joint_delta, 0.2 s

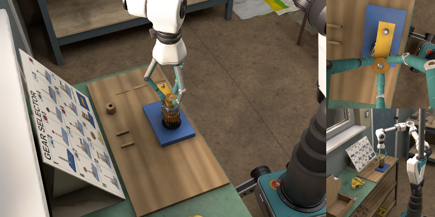R joints 122 34 -111 98 -69 83 71, 511 -76 157, 0 0 -100, -98 22 0, 25, tips 0 -19 198, 17 9 199, -16 10 199. Torso joints 291. Base. Camera 675 654 911, -13 -67 -73, -97 23 -4

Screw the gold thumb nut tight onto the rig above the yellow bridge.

R511498487503509492653485t500522492i471487487m527483488 B500500500
